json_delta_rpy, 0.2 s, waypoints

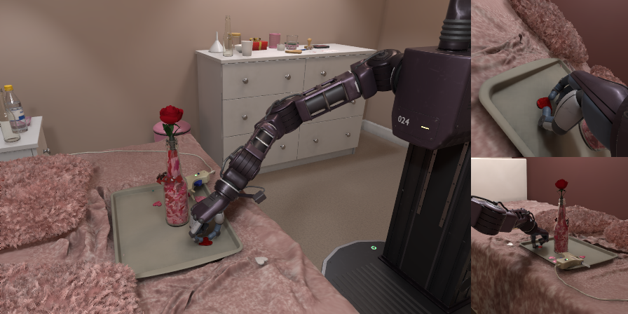R 654 -81 3, 18 4 -98, 96 20 18, 7, tips 15 25 90, 15 53 91, 6 37 62, -8 34 56, -18 33 50. Camera 861 524 514, -39 -82 -42, -91 42 1

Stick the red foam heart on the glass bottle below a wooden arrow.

{"arm": {"position": {"x": 0.0, "y": -0.7, "z": -0.7}, "rotation": {"roll": 0.0, "pitch": -0.2, "yaw": -0.1}, "grip": 0.13, "thumb": {"thumb_x": 0.0, "thumb_y": -3.0, "thumb_z": 0.0}, "index": {"index_x": -1.0, "index_y": 3.0, "index_z": 0.0}, "middle": {"middle_x": 0.0, "middle_y": 0.0, "middle_z": 0.1}, "ring": {"ring_x": 0.0, "ring_y": 0.0, "ring_z": 0.1}, "little": {"little_x": 0.1, "little_y": 0.0, "little_z": 0.1}}}
